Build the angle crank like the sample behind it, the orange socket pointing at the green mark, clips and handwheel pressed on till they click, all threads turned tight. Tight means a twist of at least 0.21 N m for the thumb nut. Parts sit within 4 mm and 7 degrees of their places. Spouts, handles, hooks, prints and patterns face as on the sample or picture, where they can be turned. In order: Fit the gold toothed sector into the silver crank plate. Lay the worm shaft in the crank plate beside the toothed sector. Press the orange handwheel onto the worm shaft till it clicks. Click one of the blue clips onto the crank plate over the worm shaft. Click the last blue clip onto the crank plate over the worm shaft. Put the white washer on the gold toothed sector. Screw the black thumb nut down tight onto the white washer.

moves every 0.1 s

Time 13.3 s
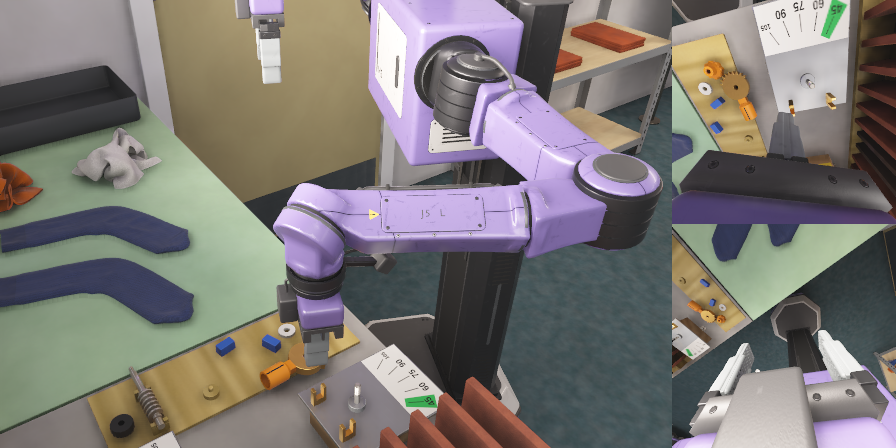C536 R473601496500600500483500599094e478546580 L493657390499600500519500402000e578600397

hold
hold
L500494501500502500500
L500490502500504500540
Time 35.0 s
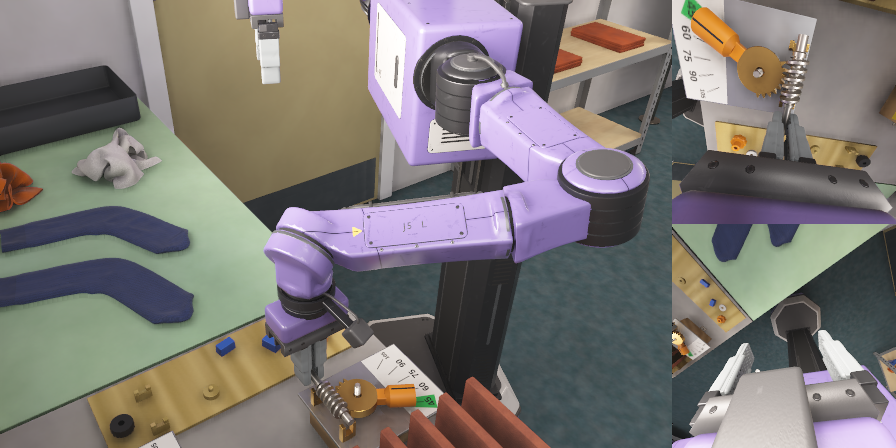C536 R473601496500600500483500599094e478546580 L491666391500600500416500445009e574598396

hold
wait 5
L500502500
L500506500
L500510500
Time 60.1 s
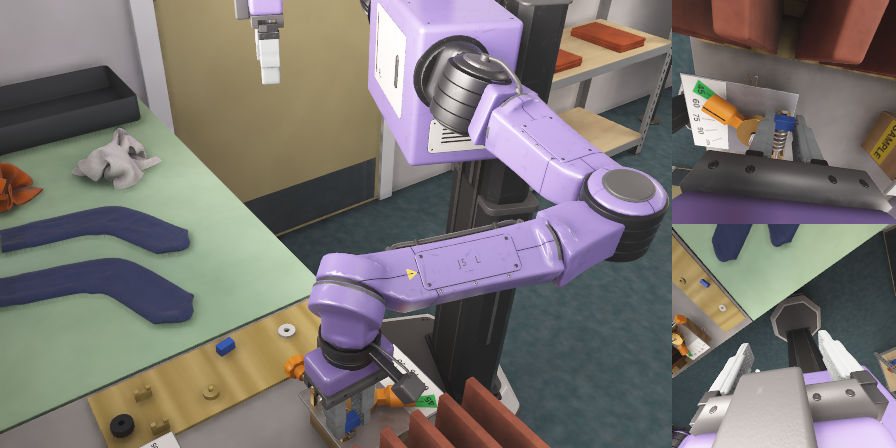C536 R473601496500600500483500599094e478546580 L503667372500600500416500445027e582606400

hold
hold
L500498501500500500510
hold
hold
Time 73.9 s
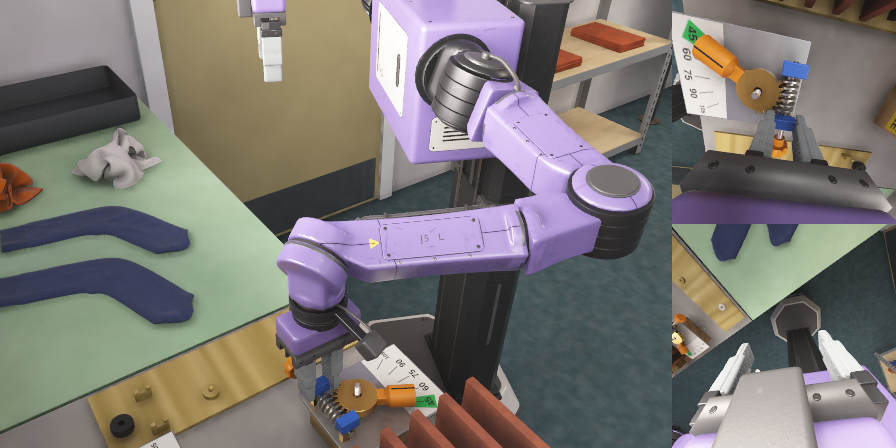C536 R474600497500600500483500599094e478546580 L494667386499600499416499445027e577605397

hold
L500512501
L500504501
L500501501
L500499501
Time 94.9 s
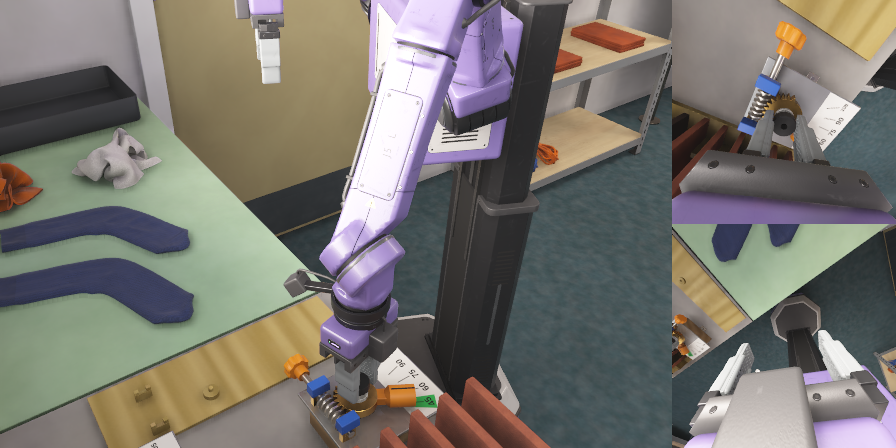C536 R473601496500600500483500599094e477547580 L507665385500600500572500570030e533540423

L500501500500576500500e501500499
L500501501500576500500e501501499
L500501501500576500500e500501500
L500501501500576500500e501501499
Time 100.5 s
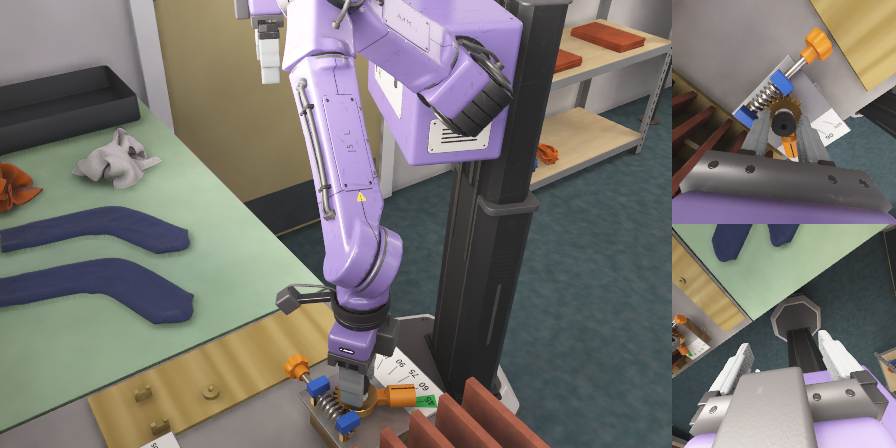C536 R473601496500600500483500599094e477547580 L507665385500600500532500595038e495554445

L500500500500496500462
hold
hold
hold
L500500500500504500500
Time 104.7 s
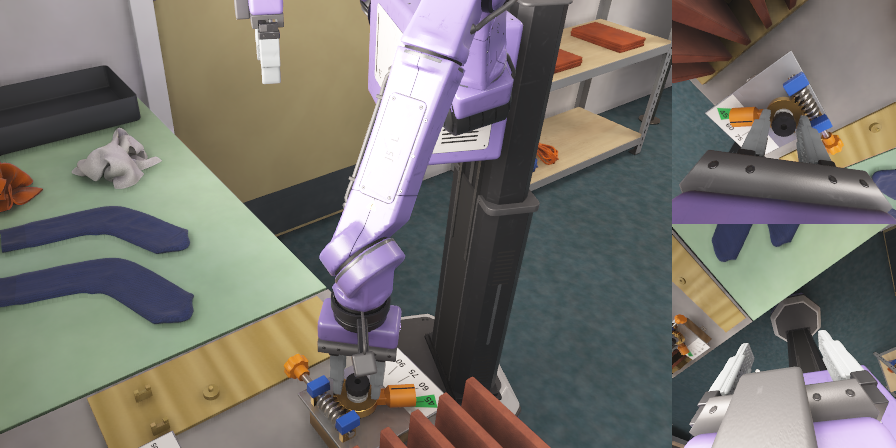C536 R473601496500600500483500599094e478547580 L507665385500600500401500515038e535541422

L500500500500440500500
L500500500500432500500e470499515
L500500500500429500500
L500500500500429500500
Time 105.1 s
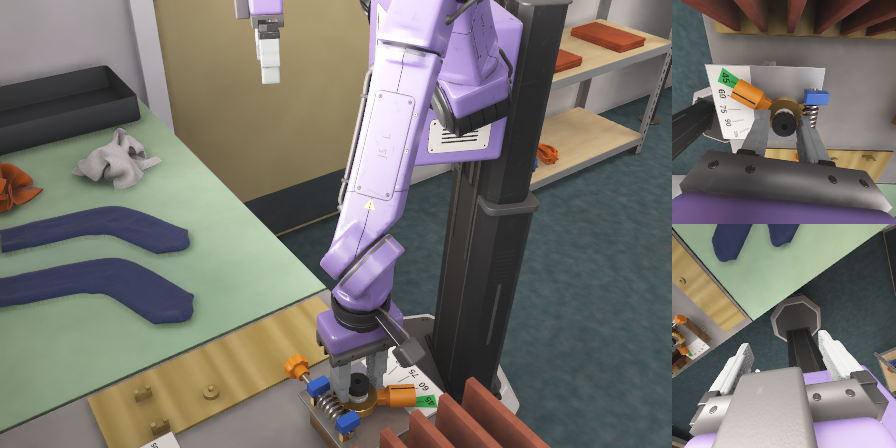C536 R473601496500600500483500599094e478547580 L507665385500600500414500450038e527540426

L500500500500429500500
L500500500500429500500
L500500500500429500500e471506516
L500500500500429500500
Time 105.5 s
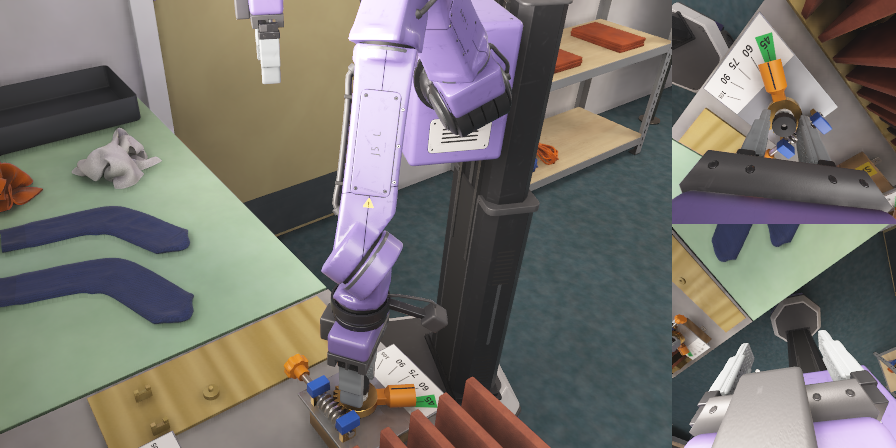C536 R473601496500600500483500599094e477547580 L507665385500600500473500404038e519541431

L500500500500429500500
L500500500500429500500
L500500500500428500500e475510515
L500499500500428501500
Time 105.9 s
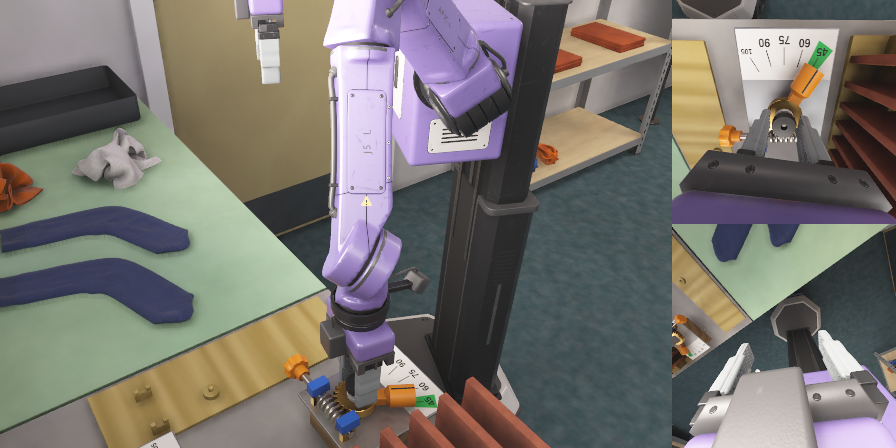C536 R473601496500600500483500599094e477547580 L507665385501600500548500412038e510544436

L500499500500428501500
L500500501500429501500e478512513
L500500500500429500500
L500500500501429500500
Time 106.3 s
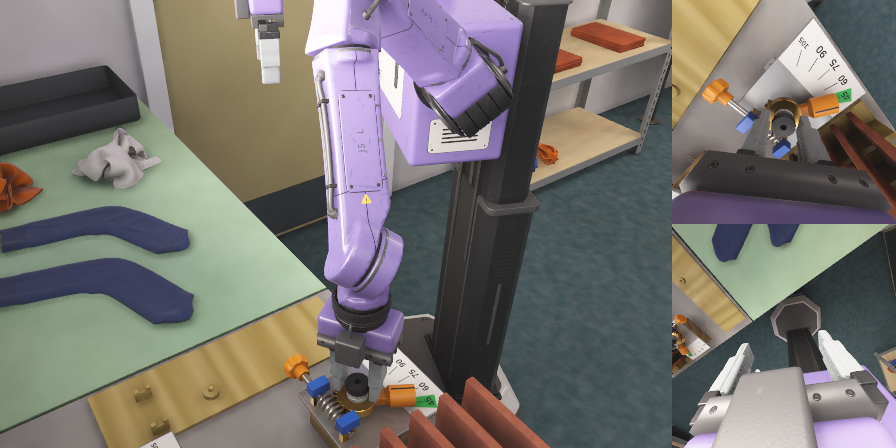C536 R473601496500600500483500599094e478547580 L507665385500600500596500471038e504547440

L499500500500428500500
L499500500500428500500e484511510
L500500500500428500500
L500500500500429500500e486511509
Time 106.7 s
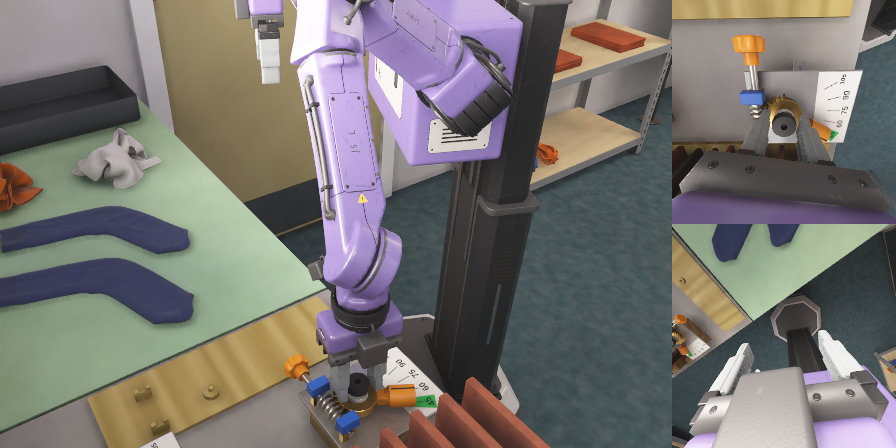C536 R473601496500600500483500599094e477547580 L507665385500600500588500547038e498551443

L500500500500429501500
L500500500500432500500e489510508
L500500500500449500500
hold
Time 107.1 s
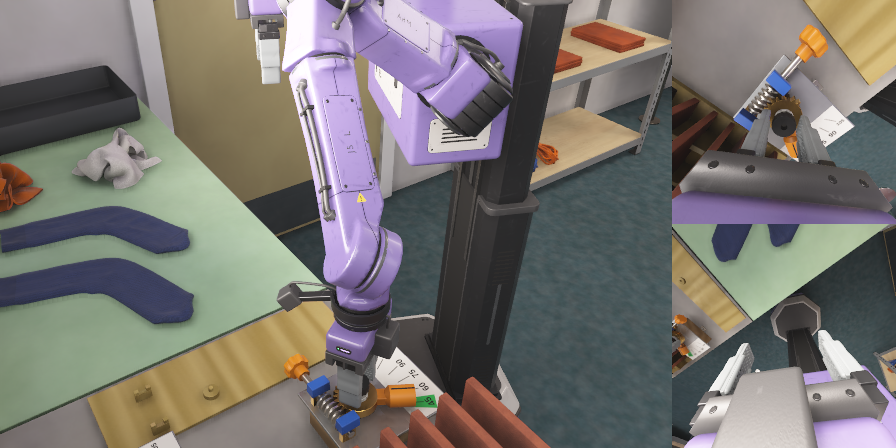C536 R473601496500600500483500599094e477547580 L507665385500600500536500593038e495554445

hold
L500499500500496500462
hold
hold
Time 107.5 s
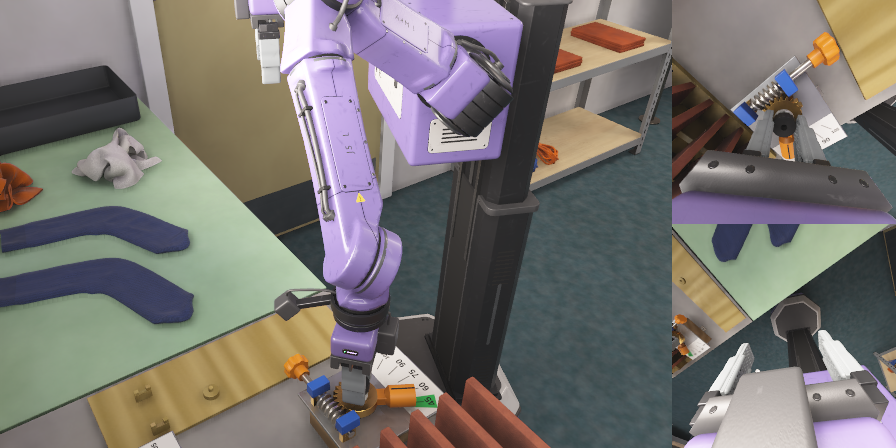C536 R473601496500600500483500599094e477547580 L507665385500600500525500597030e495554446

hold
L500500500500504500500
L500500500500522500500
L500500500500542500500e505495496
L500500500500559500500
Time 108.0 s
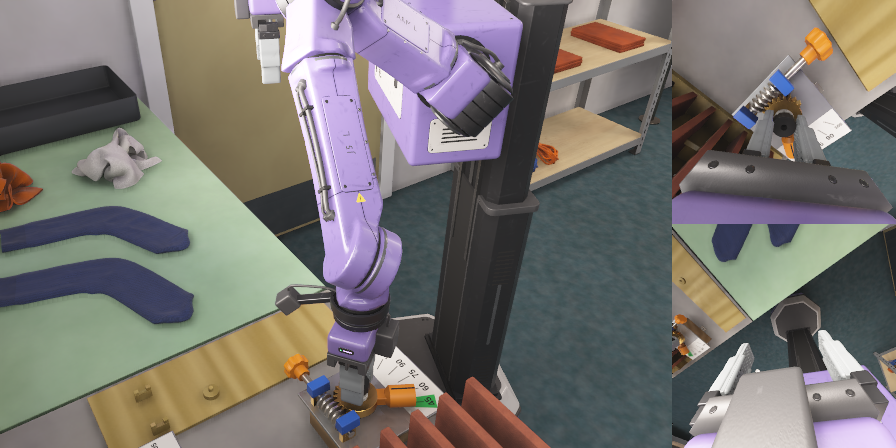C536 R473601496500600500483500599094e477547580 L507665385500600500535500594030e495553445

L500500500500567500500e509492494
L500500500500570500500
L500500500500571500500e512490492
L500500500500571500500
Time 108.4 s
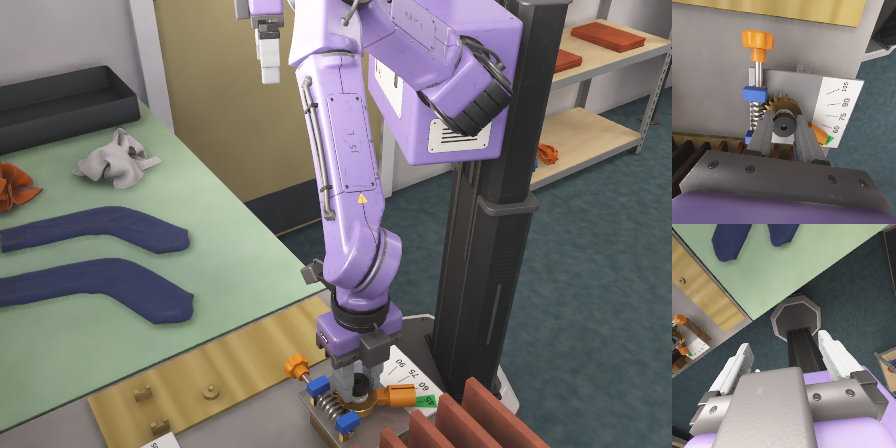C536 R473601496500600500483500599094e477547580 L507665385500600500592500540030e499551443

L500500500500571500500e515489491
L500500500500571500500
L500500500500571500500e518489489
L500500500500572500500
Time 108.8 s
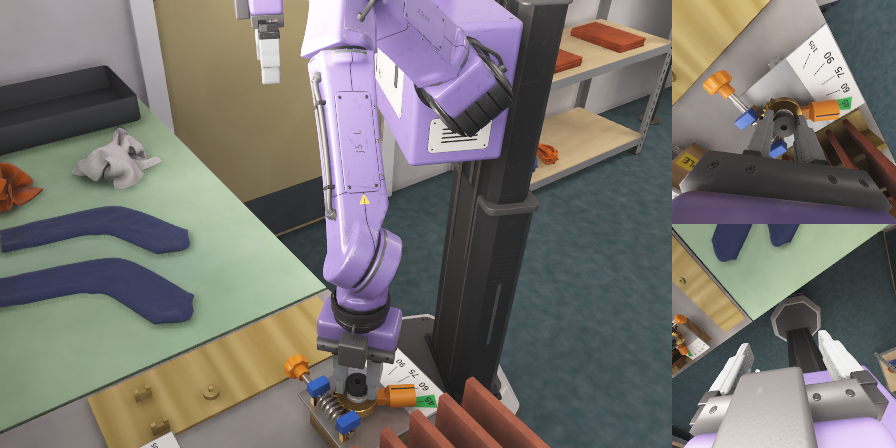C536 R473601496500600500483500599094e477547580 L507665385500600500594500465030e504547439

L500500500500572500500e520489488
L500500500500572500500
L500500500500571500500
L500500500500571500500e523491487
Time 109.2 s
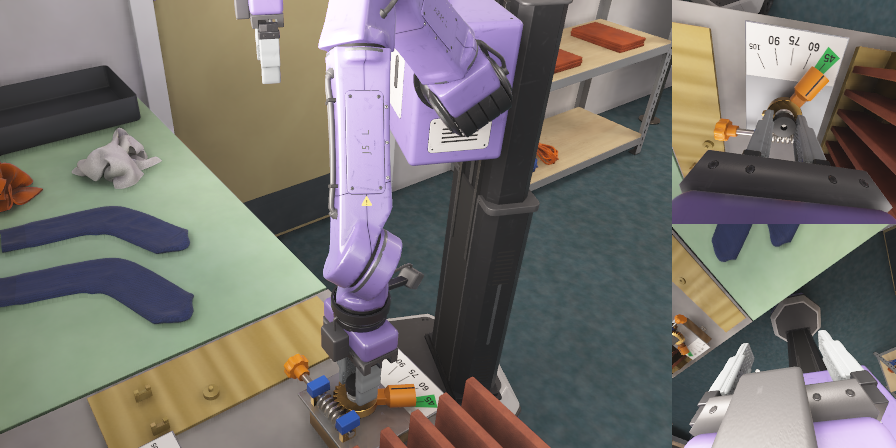C536 R473601496500600500483500599094e477547580 L507666385500600500543500410030e511544435

L500500500500571500500
L500500500500571500500
L500500500500571500500
L500500500500571500500
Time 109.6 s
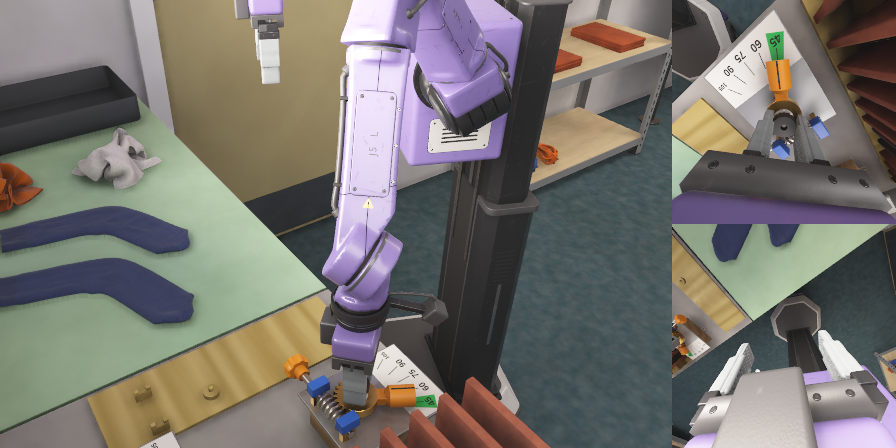C536 R473601496500600500483500599094e477547580 L507666385500600500468500405030e518541431

L500500501500571500500e526496486
L500500501500571500500
L500500501500571500500
L500500501500571500500
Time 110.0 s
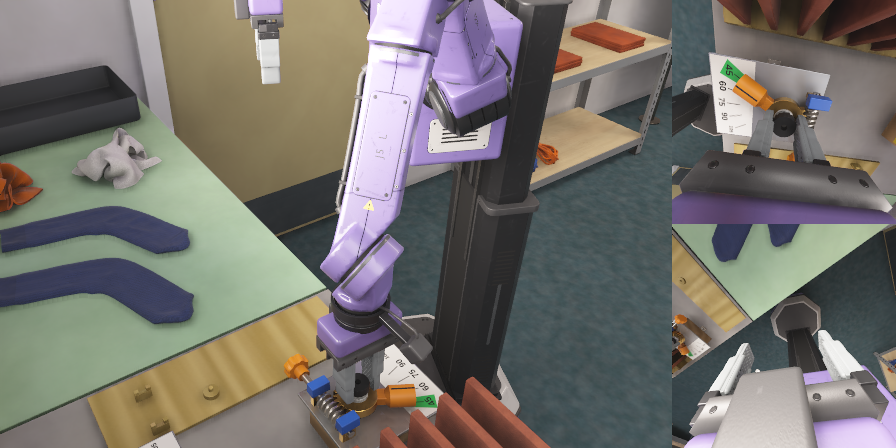C536 R473601496500600500483500599094e477547580 L507666384500600500411500454030e527540426

L500500501500568500500e526501486
L500500501500550500500
L500500501500529500500
hold
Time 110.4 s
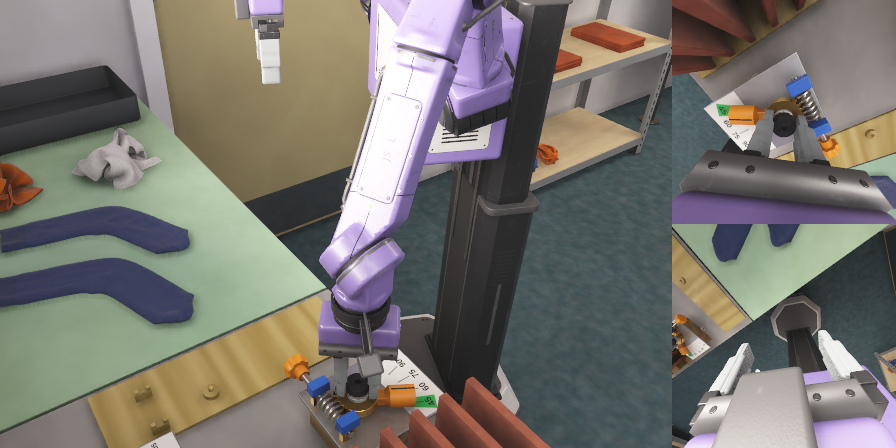C536 R473601496500600500483500599094e477547580 L507666384500600500401500513030e534540422

hold
hold
hold
L500499501500500500510
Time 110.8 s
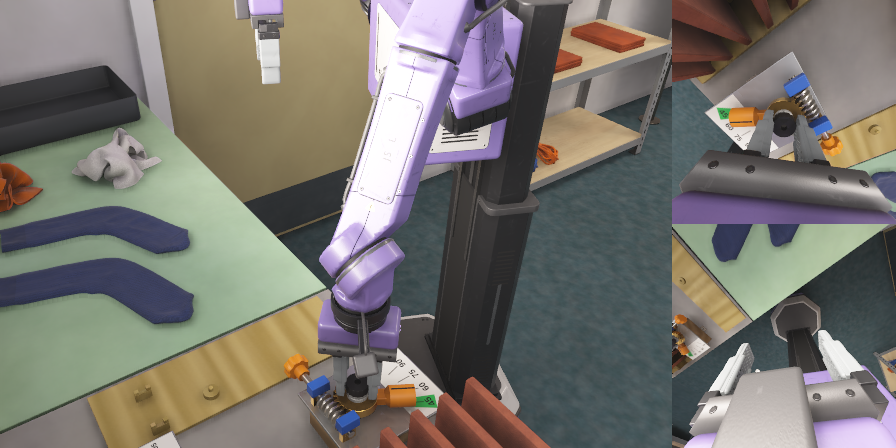C536 R473601496500600500483500599094e477547580 L507666384500600500401500516030e534540422

L500499501500500500508
hold
L500500500
L500500500500496500500
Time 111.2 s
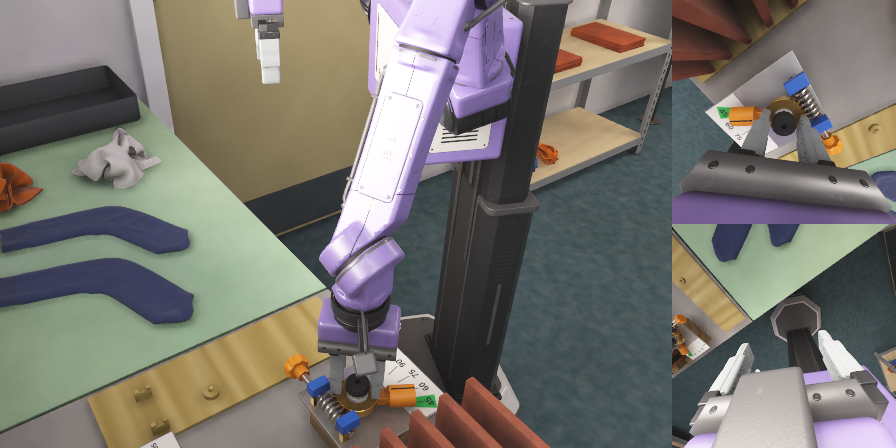C536 R473601496500600500483500599094e477547580 L507665385500600500401500516038e534540422

L500500500500478500500
L500500500500457500500
L501500500500440500500
L500500500500432500500
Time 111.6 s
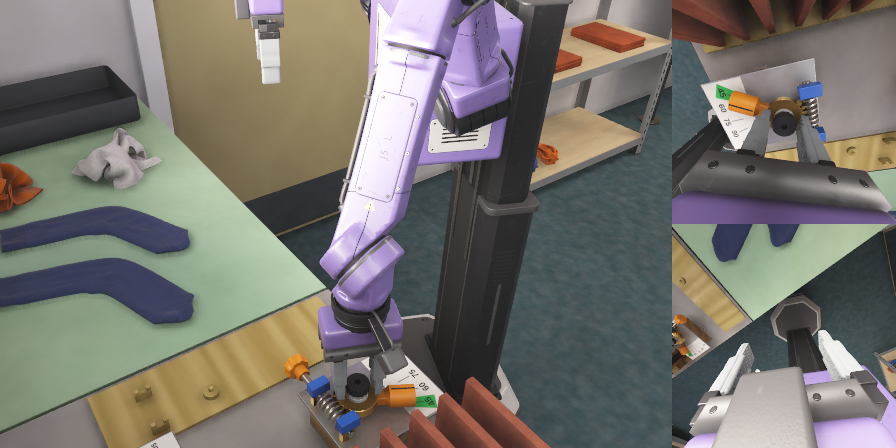C536 R473601496500600500483500599094e477547580 L507666385500600500404500472038e530540424

L500500500500430500500e470502516
L500500500500429500500
L500499500500429500500
L500499500500428500500
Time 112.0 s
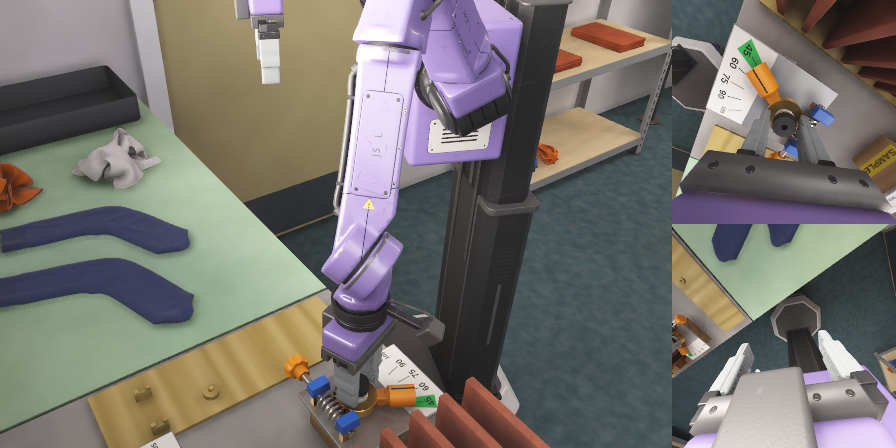C536 R473601496500600500483500599094e477547580 L507666385500600500450500413038e521541429

L500500500500428500500
L500500500500428500500e472508515
L500500500500429500500
L499500500500429500500
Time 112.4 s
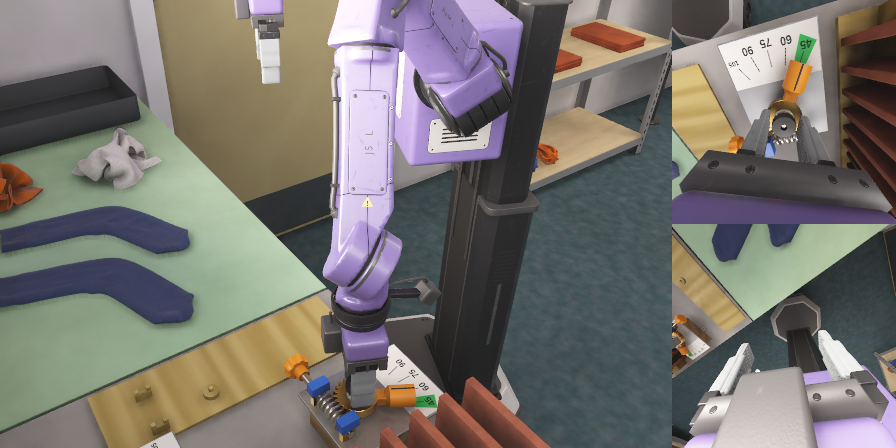C536 R473601496500600500483500599094e477547580 L507666385501600500525500403038e513543434

L499500500500429500500
L500500500500428501500e477511514
L500500500500428501500
L500500500500428500500
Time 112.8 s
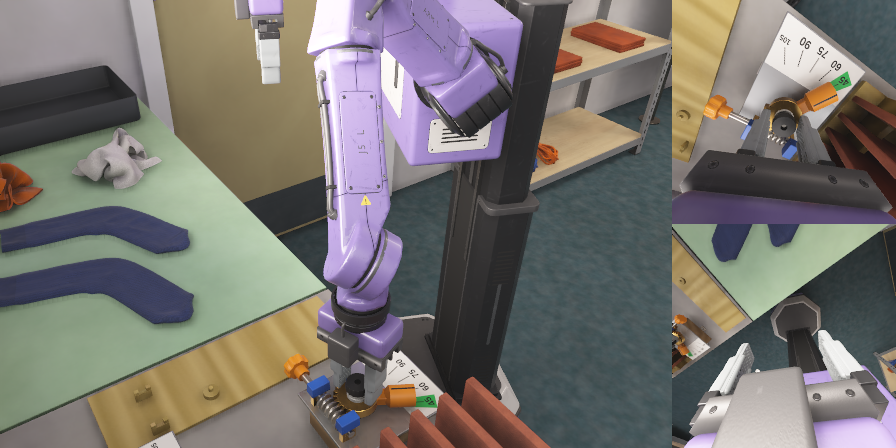C536 R473601496500600500483500599094e477547580 L507666385500600500586500449038e505546438

L500500500500428500500
L500499500500428500500e482512511
L500500501500428501500
L500500500500428500500
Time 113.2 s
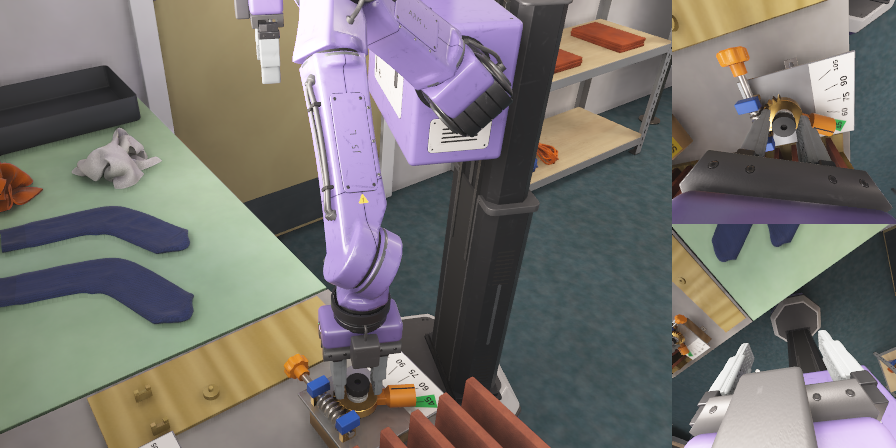C536 R473601496500600500483500599094e477547580 L507666385500600500597500524038e500550442

L500500500500428500500e486511509
L500500500500428500500
L500500500500428500500e488511508
L500500500500432500500
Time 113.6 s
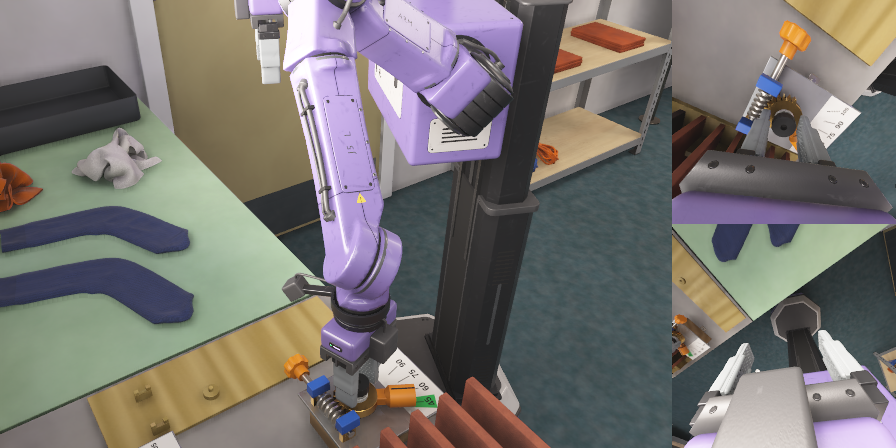C536 R473601496500600500483500599094e477547580 L507666385500600500552500585038e496553445

L500500500500450500500
L500499500500471501500
hold
L500500500500496500462
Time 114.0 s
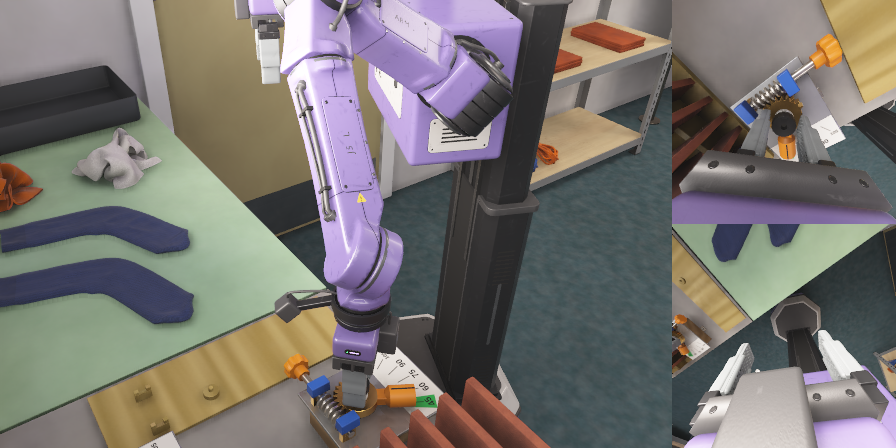C536 R473601496500600500483500599094e477547580 L507665385500600500521500598038e495554446

L500500500
hold
L500500500500500500500
L500500500500503500500
L500500500500520500500e500500500
L500500500500540500500
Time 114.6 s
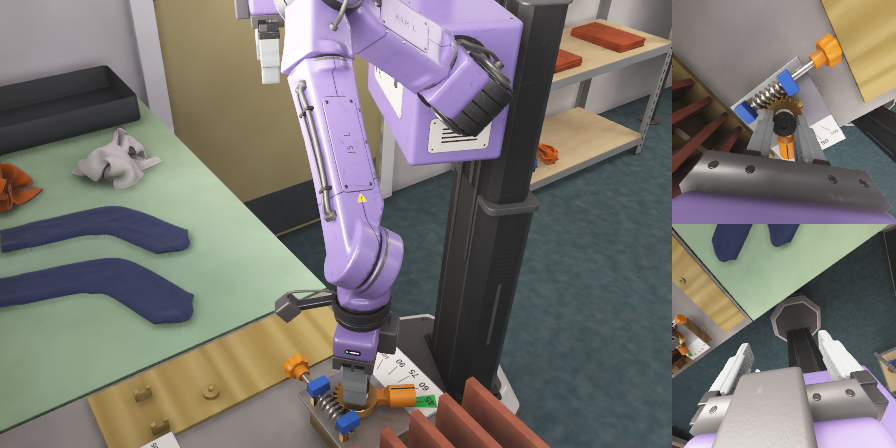C536 R473601496500600500483500599094e477547580 L507665385500600500524500597030e495554445

L500500500500557500500
L500500500500564500500e508493494
L500500500500567500500
L500500501500568500500
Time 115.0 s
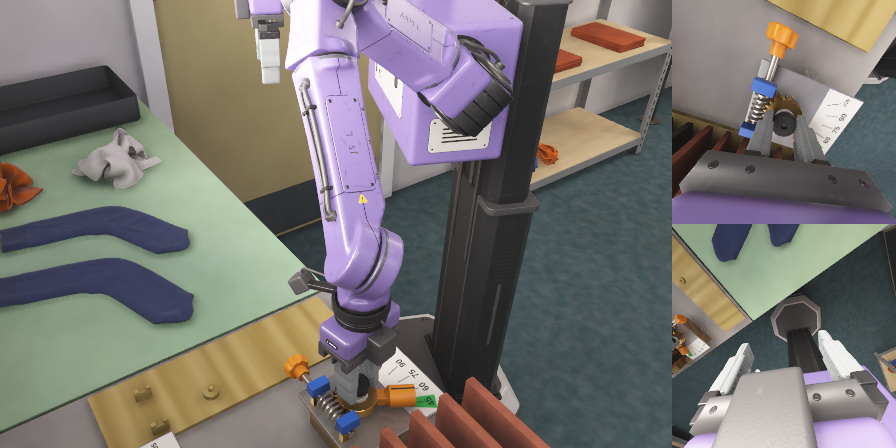C536 R473601496500600500483500599094e477547580 L507665385500600500577500564030e497552444

L500500501500568500500e512490492
L500500501500565500500
L500500501500548500500
L500500501500528500500
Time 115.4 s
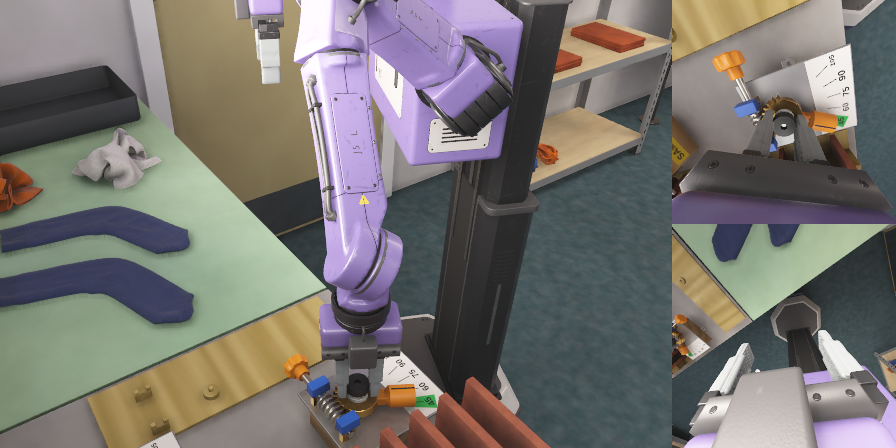C536 R473601496500600500483500599094e477547580 L507666385500600501600500500030e501549441

hold
hold
hold
hold
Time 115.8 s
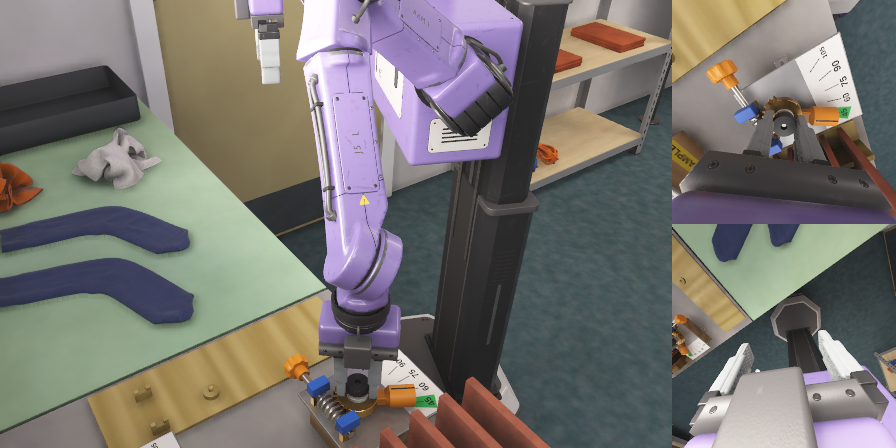C536 R473601496500600500483500599094e477547580 L507666385500600501599500490030e501549441

L500500501500523500500
L500500501500546500500e510494494
L500500501500565500500
L500500500500573500500
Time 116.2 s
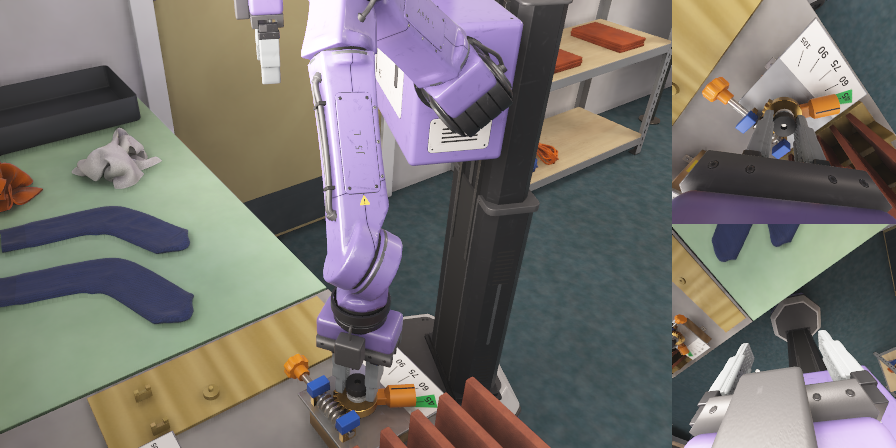C536 R473601496500600500483500599094e477547580 L507666385500600501590500456030e504547439

L500500500500575500500e522489487
L500500500500576500500
L500500500500576500500e524490486
L500500500500577501500
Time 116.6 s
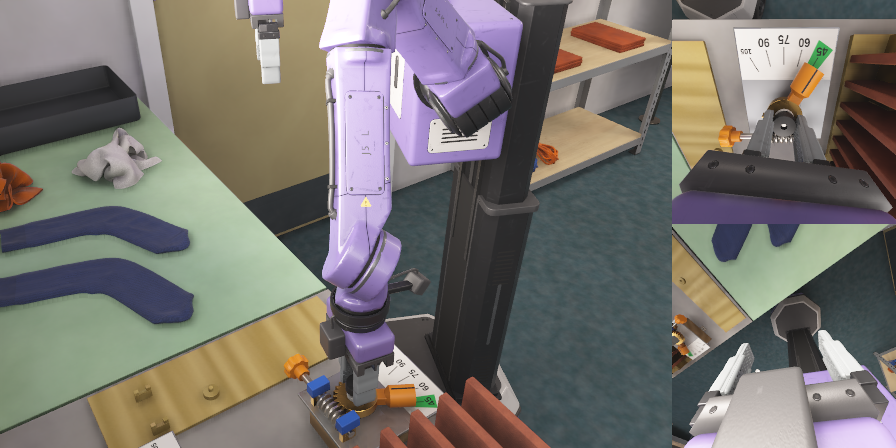C536 R473601496500600500483500599094e477547580 L507666385501600500529500404030e511544435

L500500500500577501500
L500500500500576501500e527493485
L500500500500576501500
L500500500500572501500
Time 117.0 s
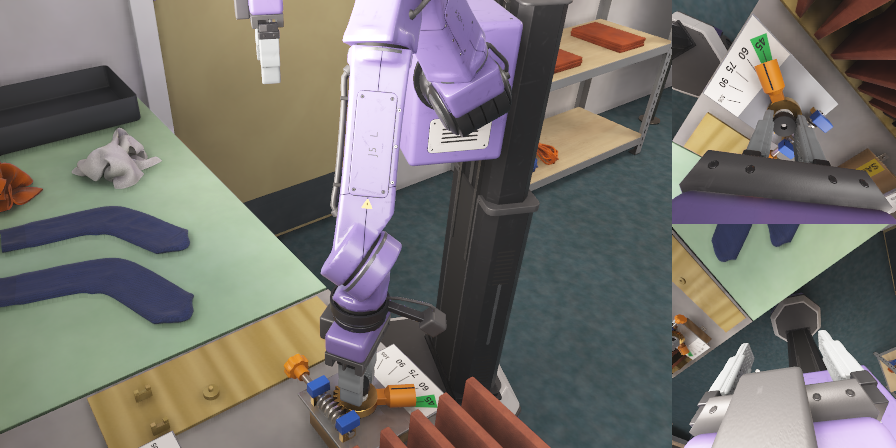C536 R473601496500600500483500599094e477547580 L507666385501600500449500414030e519541430

L500500500500553501500
L500500500500531501500
hold
hold
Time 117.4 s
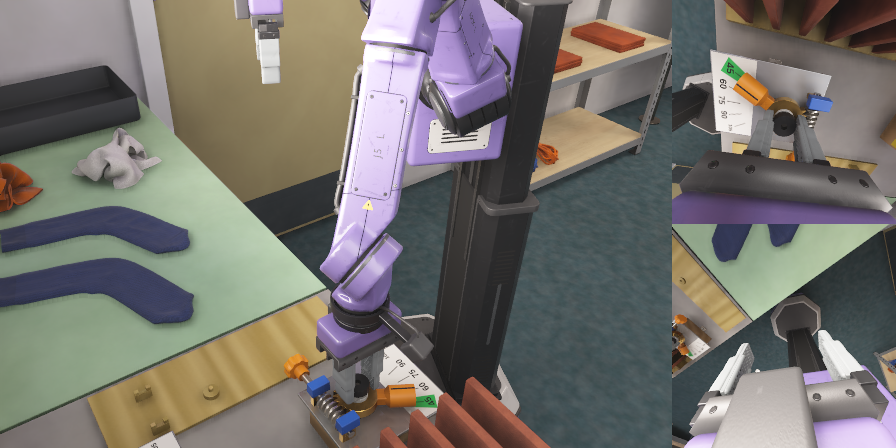C536 R473601496500600500483500599094e477547580 L507666385501600500417500445030e524541428

hold
hold
L500500500500511500500
L500500500500519500500
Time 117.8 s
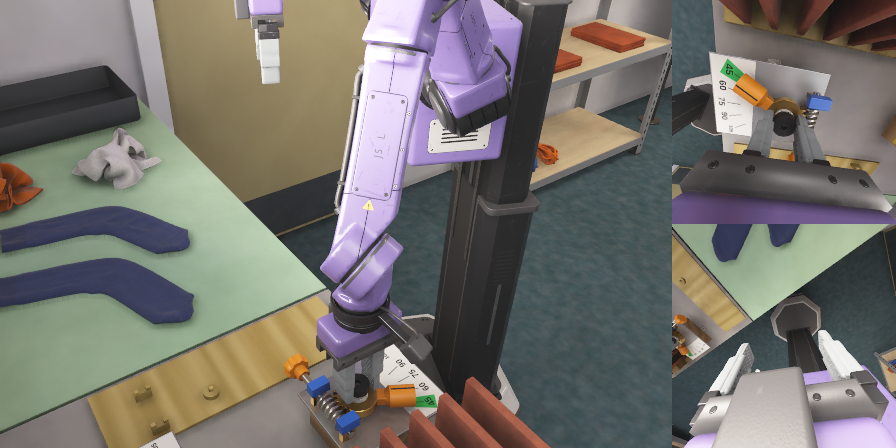C536 R473601496500600500483500599094e477547580 L507666385500600500415500447030e525541427

L500500500500519500500
hold
hold
hold
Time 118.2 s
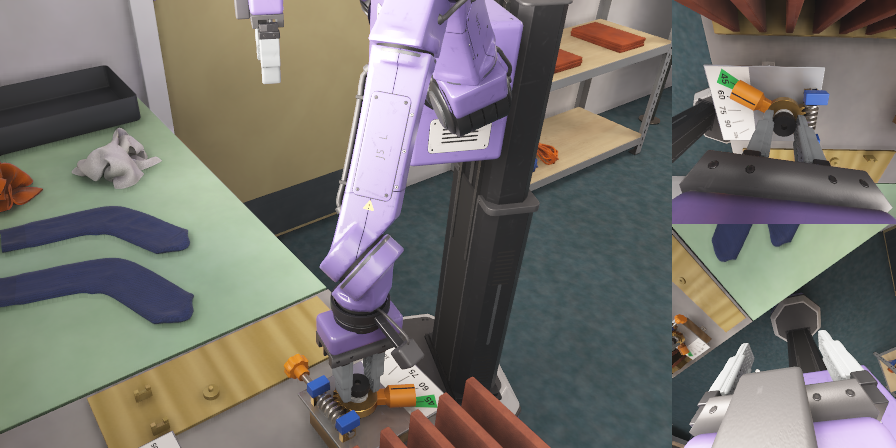C536 R473601496500600500483500599094e477547580 L507666385500600500409500460030e526540426

hold
L500500500500502500510
hold
hold
